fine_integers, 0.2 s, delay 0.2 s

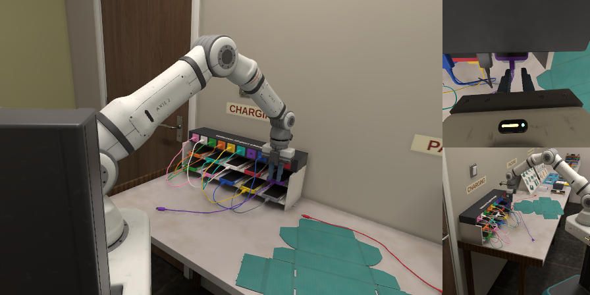R 335 -586 137, 0 -1 -100, -72 -69 1, 21. Base. Camera -480 -135 537, 91 -26 -31, -25 -97 7
33546,-58636,13732,28810,-12295,62,2065,0,0,0

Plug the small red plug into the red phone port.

26981,-61287,13970,31258,-3323,-77,2065,6,-1,1
